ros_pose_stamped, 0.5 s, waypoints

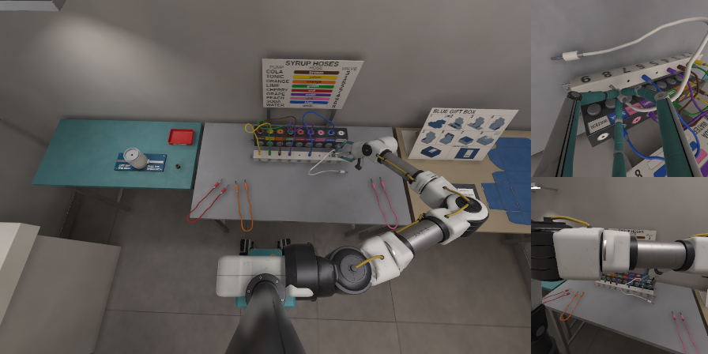R 585 -372 115, 32 42 -85, 50 69 53, 8, tips 0 -7 198, 10 5 199, -12 5 199. Base. Head 0 68. Camera 32 -12 1169, 37 1 -93, 0 -100 -1
pose: {position: {x: 0.5851, y: -0.3717, z: 0.1150}, orientation: {x: 0.299, y: 0.914, z: 0.260, w: 0.092}}
gripper: {position: 0.0080}
thumb: {thumb_x: 0.0000, thumb_y: -0.0070, thumb_z: 0.1976}
index: {index_x: 0.0096, index_y: 0.0046, index_z: 0.1994}
middle: {middle_x: -0.0123, middle_y: 0.0055, middle_z: 0.1988}
base: {forward: 0.0000, left: 0.0000, turn_left: 0.000}
head: {pan: 0.001, tilt: 1.186}

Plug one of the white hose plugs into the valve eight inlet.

pose: {position: {x: 0.6009, y: -0.3666, z: 0.1123}, orientation: {x: 0.306, y: 0.911, z: 0.262, w: 0.089}}
gripper: {position: 0.0041}
thumb: {thumb_x: 0.0000, thumb_y: -0.0026, thumb_z: 0.1968}
index: {index_x: -0.0144, index_y: -0.0002, index_z: 0.1894}
middle: {middle_x: 0.0087, middle_y: -0.0013, middle_z: 0.1908}
base: {forward: 0.0001, left: 0.0000, turn_left: 0.000}
